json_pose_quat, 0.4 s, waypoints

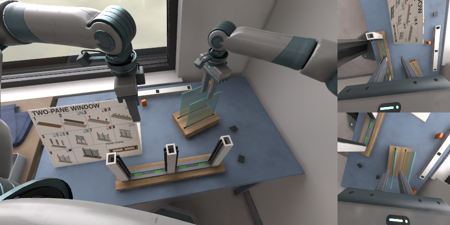R 645 -24 268, 0 0 -100, 75 66 0, 32. L 410 198 377, 0 -1 -100, 92 39 0, 52. Base. Head 14 54. Camera 128 19 805, 57 14 -81, 24 -97 0
{"right": {"position": [0.645, -0.024, 0.268], "rotation": [0.001, 0.411, 0.911, 0.000], "gripper": 0.032}, "left": {"position": [0.410, 0.198, 0.377], "rotation": [0.001, 0.553, 0.833, -0.002], "gripper": 0.052}, "base": [0.000, 0.000, 0.000], "head": [0.244, 0.942]}

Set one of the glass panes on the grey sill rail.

{"right": {"position": [0.645, -0.026, 0.213]}}
